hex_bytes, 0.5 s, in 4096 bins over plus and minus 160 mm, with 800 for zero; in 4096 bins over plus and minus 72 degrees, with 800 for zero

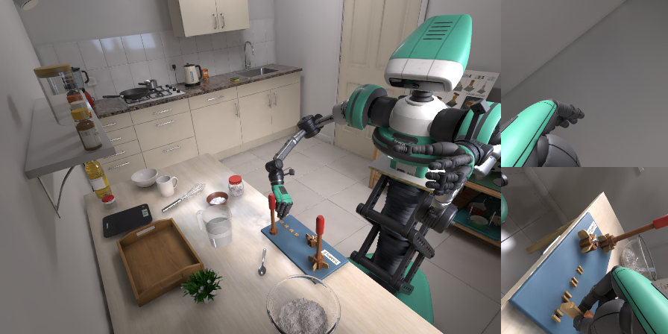R 66 796 957, -29 94 -18, 55 1 -84, 0, tips 15 39 125, 17 55 126, 6 44 68, -10 41 61, -22 40 55. L 291 272 469, -99 -11 -2, -4 14 99, 96, tips 15 12 123, 21 -106 124, 4 -106 125, -13 -107 122, -28 -104 102. Base. Camera 855, -4 49 87, 100 8 0

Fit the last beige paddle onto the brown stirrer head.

7A6BF57647C67EA826FFF800800800800800800800800800800800800800800800800800800800800800000800800800800800800800800800800800800800800800800800800
